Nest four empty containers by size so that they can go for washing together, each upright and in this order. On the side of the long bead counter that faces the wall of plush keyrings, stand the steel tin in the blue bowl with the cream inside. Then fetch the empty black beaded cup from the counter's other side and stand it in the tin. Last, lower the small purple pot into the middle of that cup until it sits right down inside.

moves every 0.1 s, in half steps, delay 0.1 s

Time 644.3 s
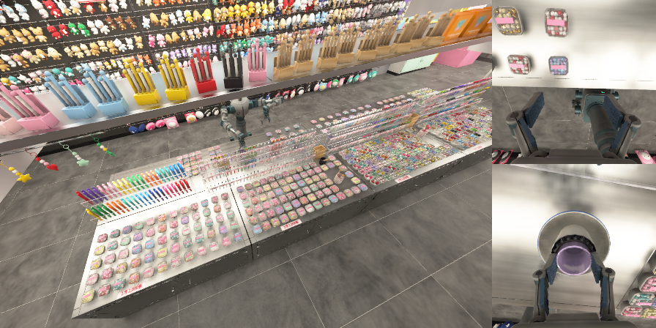C547 R461848630500600500415500448055e408782690 L538818729500600500406500466096e589769792

hold
hold
R498502504500500500515
hold
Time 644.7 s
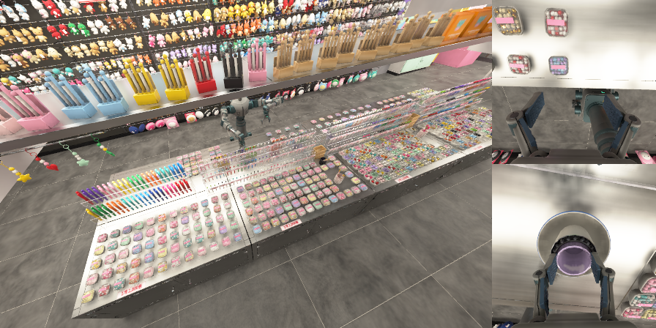C547 R461849630500600500415500448055e408782690 L538818729500600500406500466096e589769792

hold
R497496502
R496482505499500498526
R497460506
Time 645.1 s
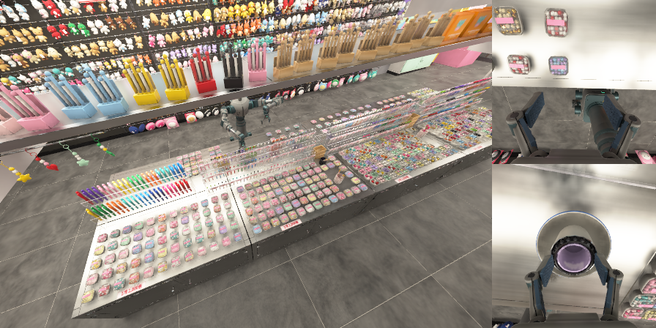C547 R461849630500600501415500448070e408782690 L538818729500600500406500466096e589769792

R493440520e488464503
R485430541
R478428554498500501500
R477432560
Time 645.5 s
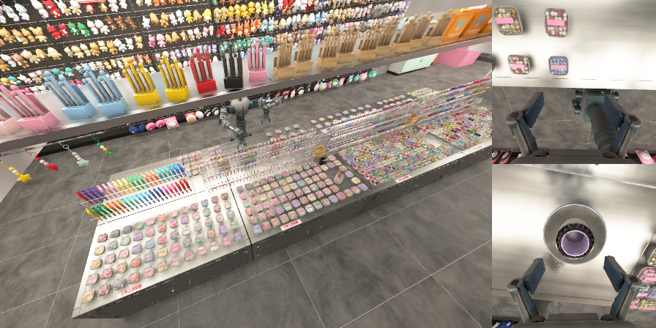C547 R460839635500600500415500448096e401774690 L538818729500600500406500466096e589769792

R480444553
R485458539
R491472524
R494486513
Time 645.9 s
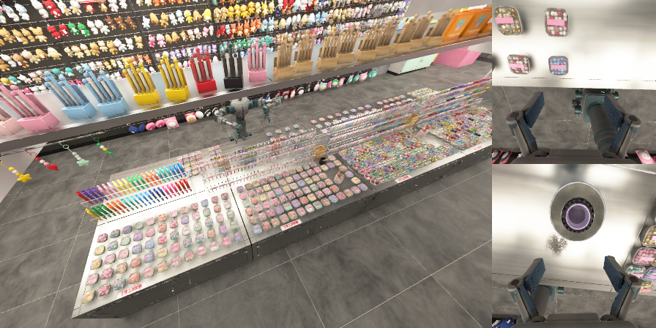C547 R456827645500600499415500448096e389766693 L538818729500600500406500466096e589769792

hold
hold
hold
hold
hold
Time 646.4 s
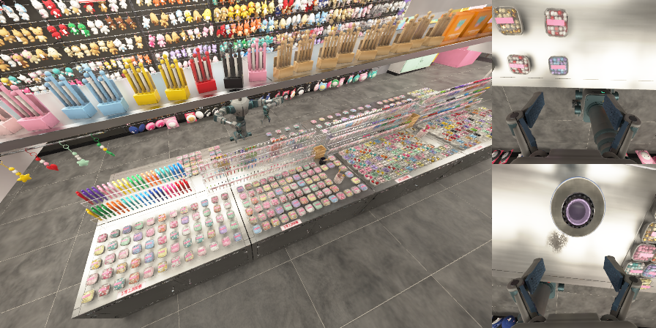C547 R455825647500600500415500448096e388765693 L538818729500600500406500466096e589769791

R500498500
hold
hold
hold
hold
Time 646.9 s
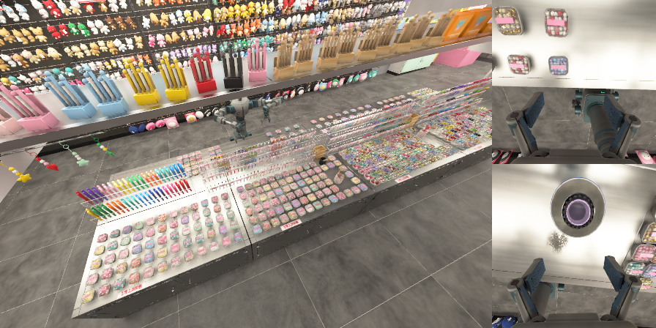C547 R455826647500600500415500448096e389765693 L538818729500600500406500466096e589769791

hold
hold
hold
hold
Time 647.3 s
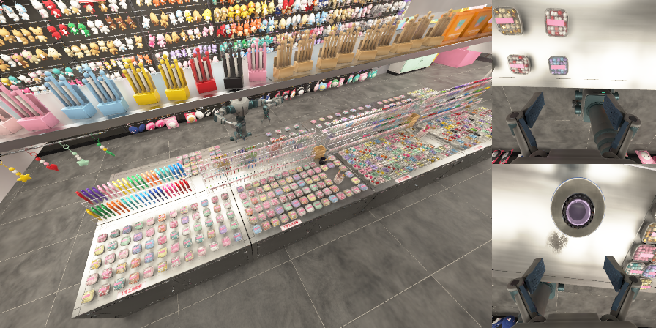C547 R455826647500600500415500448096e389765693 L538818729500600500406500466096e589769791

hold
hold
hold
hold
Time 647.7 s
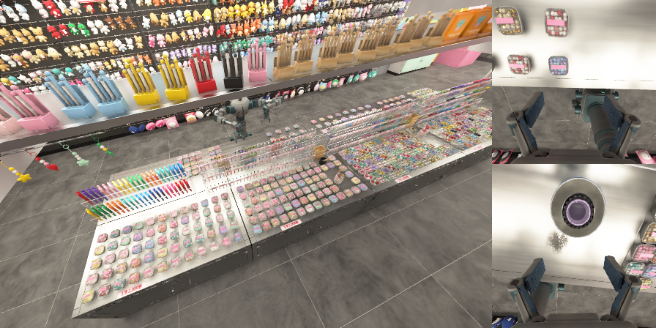C547 R455826647500600500415500448096e389765693 L538818729500600500406500466096e589769791

done
